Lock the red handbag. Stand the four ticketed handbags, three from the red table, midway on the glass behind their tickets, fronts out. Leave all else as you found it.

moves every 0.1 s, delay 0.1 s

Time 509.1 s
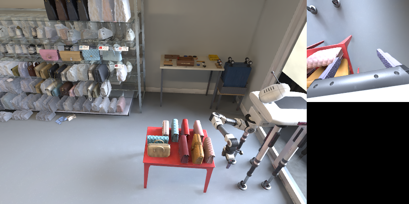C536 R649805462500600500498500400110e645764550

hold
R500499500
R500496500e500496500
R500492500e500492500
R500488500e500488500
R500486500e500485500
R500482500e500481500
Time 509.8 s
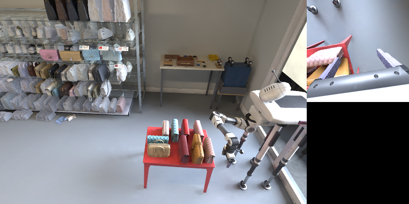C536 R649800462500600500498500400110e645760550

R500478500e500478500
R500474500e500476500
R500471500e501474499
R500474500e501476499
R500479500e500480500
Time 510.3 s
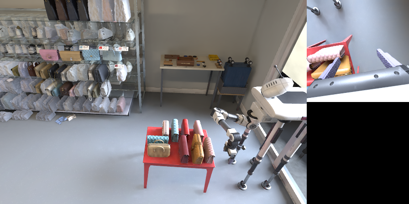C536 R649787462500600500498500400110e645748550

R500481500e500480500
R500481500e500480500
R500480500e500480500
R500480500e500480500
R500480500e500480500
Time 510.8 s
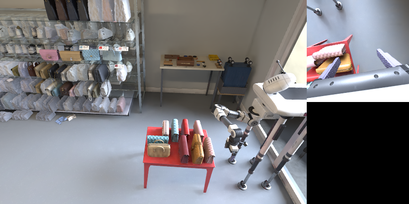C536 R649777462500600500498500400110e645738550

R500480500e500480500
R500480500e500480500
R500481500e500481500
R500481500e500481500
R500482500e500481500
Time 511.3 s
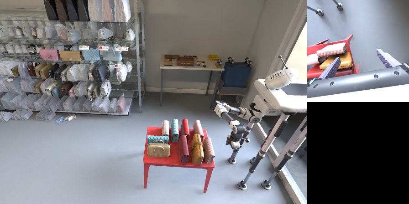C536 R649767462500600500498500400110e645728550

R500481500e500480500
R500480500e500480500
R500479500e500480500
R500480500e500481500
R500482500e500482500
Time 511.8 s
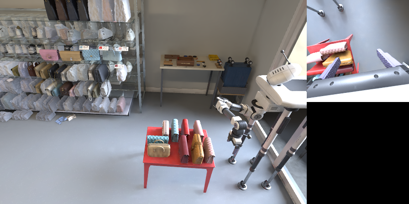C536 R649757462500600500498500400110e645718550

R500482500e500482500
R500482500e500482500
R500482500e500482500
R500482500e500482500
R500483500e500482500
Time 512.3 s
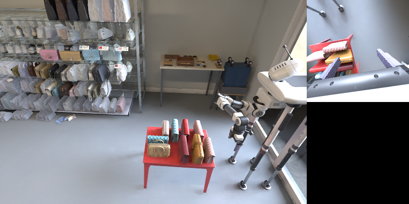C536 R649748462500600500498500400110e645709550

R500482500e500481500
R500481500e500481500
R500480500e500481500
R500481500e500482500
R500482500e500482500
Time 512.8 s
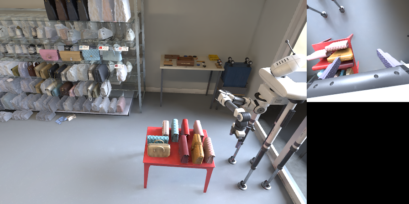C536 R649739462500600500498500400110e645700550

R500483500e500482500
R500483500e499482500
R500480500e499479500
R500476500e500476500
R501476500e500476500
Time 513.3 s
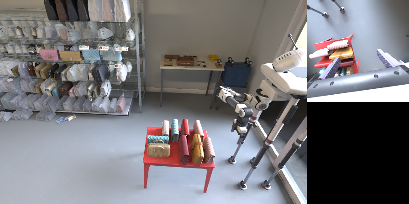C536 R649729462500600500498500400110e645689550

R500477500e500477500
R500478500e500478500
R500481500e500479500
R500484500e499481501
R500489500e499486501
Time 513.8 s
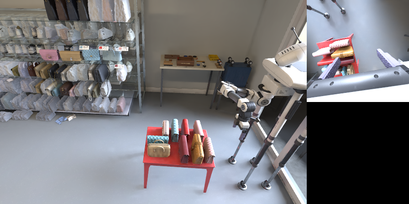C536 R649718462500600500498500400110e645679550

R500493500e500491500
R500497500e500497500
hold
hold
hold
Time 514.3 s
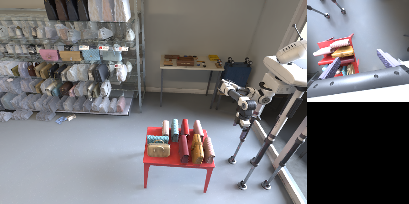C536 R649717462500600500498500400110e645676550

R511499497499500496500
R523498493499500491500
R537498487498500486500
R545497484497500483500
R550494482496501481500
R550491481495501480500
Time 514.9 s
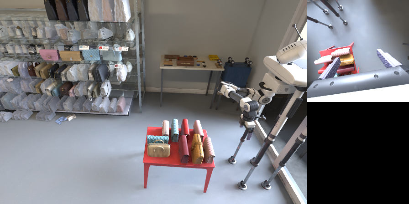C536 R664716457520598496498497400110e644682545

R548488480494502480500
R547485480493502480500
R544481480493503481500
R542478480493503481500
R540475480493503481500
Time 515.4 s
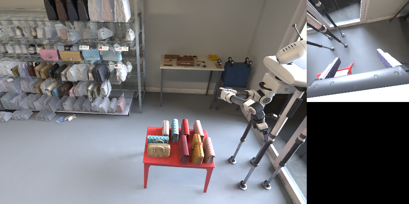C536 R688708447550585485491488401110e643690538

R538473481494504480500
R534470482494504480500
R532468483494504481500
R529466484494504481500
R527464485494505481500
